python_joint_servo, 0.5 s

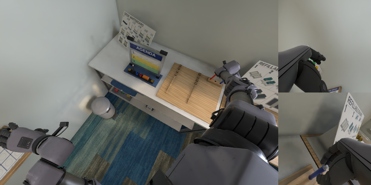R joints -18 60 31 41 -53 101, 3 -897 104, -4 -4 -100, -71 -70 6, 25, tips 15 27 124, 22 67 125, 5 67 125, -11 40 66, -27 38 59. L joints 9 4 132 149 66 -149, 560 273 397, 65 28 -71, -56 -45 -69, 96, tips 15 12 123, 26 -105 124, 5 -106 125, -16 -106 122, -40 -102 103. Torso joints 579. Base. Camera 202 -42 869, 29 -28 -92, -70 -71 0
right.servo_j([-0.309, 1.044, 0.537, 0.711, -0.920, 1.771])
right.gripper.move(0.025)
right.move_thumb(0.015, 0.027, 0.124)
right.move_index(0.022, 0.067, 0.125)
right.move_middle(0.005, 0.067, 0.125)
right.move_ring(-0.011, 0.040, 0.066)
right.move_little(-0.027, 0.038, 0.059)
left.servo_j([0.152, 0.076, 2.300, 2.597, 1.155, -2.602])
left.gripper.move(0.096)
left.move_thumb(0.015, 0.012, 0.123)
left.move_index(0.026, -0.105, 0.124)
left.move_middle(0.005, -0.106, 0.125)
left.move_ring(-0.016, -0.106, 0.122)
left.move_little(-0.040, -0.102, 0.103)
torso.move(0.579)
base.move(0.000, 0.000, 0.000)

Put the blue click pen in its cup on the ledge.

right.servo_j([-0.296, 1.045, 0.529, 0.706, -0.922, 1.764])
right.gripper.move(0.015)
right.move_thumb(0.015, 0.032, 0.124)
right.move_index(0.022, 0.062, 0.125)
right.move_middle(0.005, 0.062, 0.125)
